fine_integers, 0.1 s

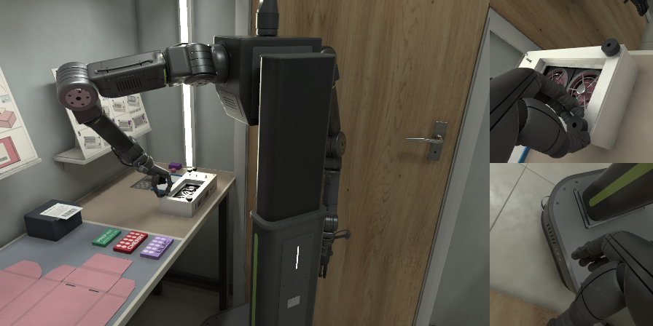R 0 -291 511, 29 -49 -82, -41 71 -57, 81, tips 13 -10 103, 18 89 104, 3 90 105, -11 90 102, -24 88 86. L 258 278 838, 0 1 -100, -18 98 1, 14, tips 13 -26 105, 20 -52 105, 5 -53 105, -8 -34 55, -18 -32 50. Base. Camera -882 588 1400, 81 -46 -36, -48 -88 2
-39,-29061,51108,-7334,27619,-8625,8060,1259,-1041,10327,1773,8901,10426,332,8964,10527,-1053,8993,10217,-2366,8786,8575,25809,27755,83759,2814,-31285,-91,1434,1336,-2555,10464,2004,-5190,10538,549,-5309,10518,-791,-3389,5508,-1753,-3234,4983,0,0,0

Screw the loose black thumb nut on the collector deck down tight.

-49,-29039,51119,-7339,27629,-8617,8060,1252,-1034,10330,1776,8898,10428,330,8961,10529,-1056,8989,10218,-2368,8783,8577,25834,27795,83768,-4413,-31117,-78,0,1430,-4016,9978,1932,-4494,10293,502,-4766,10283,-792,-3388,5251,-1753,-3235,4786,-2,1,0
